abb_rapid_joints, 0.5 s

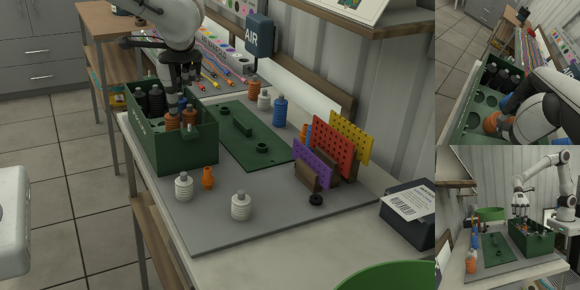R joints -5 11 109 27 66 -115, 551 183 139, 1 2 -100, 22 98 2, 8, tips 21 44 176, 23 83 178, 9 64 90, -14 61 80, -32 60 72. Torso joints 458. Base. Camera 321 -763 612, 30 80 -52, 94 -35 0
MoveAbsJ [-5.1,11.1,108.7,26.8,66.0,-115.0], vmax, fine, tool0;
g_MoveTo 7.9;
Set_thumb [21.1,43.8,176.4];
Set_index [22.7,82.6,178.2];
Set_middle [8.9,63.5,89.7];
Set_ring [-14.2,61.2,79.6];
Set_little [-31.5,59.6,72.1];
Set_torso [458.0];
Set_base [0.0,0.0,0.0];

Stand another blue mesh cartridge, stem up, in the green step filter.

MoveAbsJ [-5.2,11.3,103.1,25.5,64.8,-104.5], vmax, fine, tool0;
g_MoveTo 23.5;
Set_thumb [21.0,34.2,176.5];
Set_index [21.0,97.9,178.3];
Set_middle [9.0,61.6,100.5];
Set_ring [-14.0,57.5,90.7];
Set_little [-30.7,56.4,80.5];
Set_base [-0.1,0.0,0.0];
